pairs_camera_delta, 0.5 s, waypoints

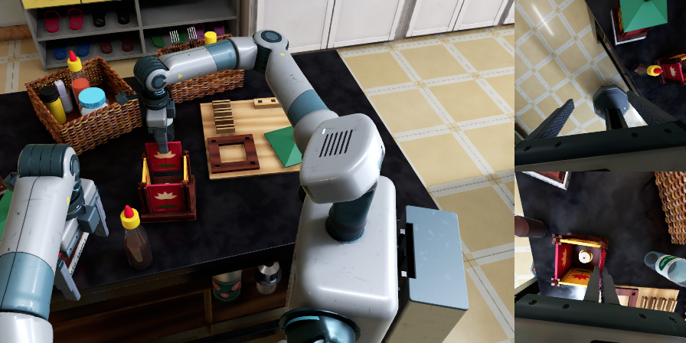R -266 -68 1402, -3 66 75, -10 -75 66, 5. L -317 167 920, -4 67 75, 16 -73 66, 128. Base. Camera 1188, 4 -66 -75

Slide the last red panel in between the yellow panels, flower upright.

R: position x=-2 y=+33 z=+37 rotation rx=-0.1 ry=-0.2 rz=+0.1 grip=-5 | L: position x=+0 y=+0 z=+0 rotation rx=+0.1 ry=+0.0 rz=+0.0 | base forward=+0 left=+0 turn_left=+0.0
